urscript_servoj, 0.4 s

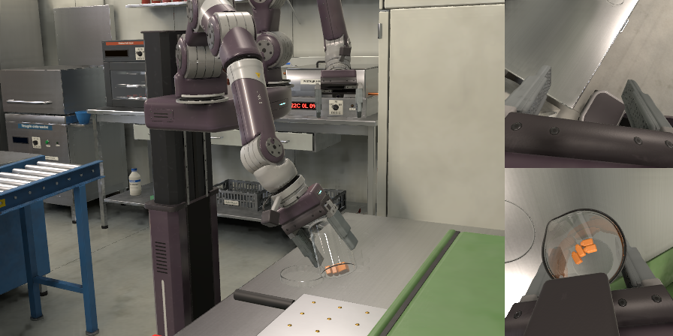R joints 43 49 48 51 -112 -34 -15, 505 -443 90, 53 21 -82, 84 0 54, 72. L joints 4 -4 41 131 96 41 17, 320 62 283, 26 -63 -73, -92 -39 1, 94. Torso joints 898. Camera 924 -1491 491, -48 85 -21, 88 48 -3
servoj([0.7462, 0.8630, 0.8434, 0.8924, -1.9631, -0.5924, -0.2681]) # right
rq_move(61) # right
servoj([0.0736, -0.0671, 0.7184, 2.2902, 1.6687, 0.7084, 0.3048]) # left
rq_move(0) # left
set_torso([0.898])

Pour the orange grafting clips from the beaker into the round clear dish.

servoj([0.7648, 0.8296, 0.9344, 0.8367, -1.9695, -0.5615, -0.5544]) # right
rq_move(85) # right
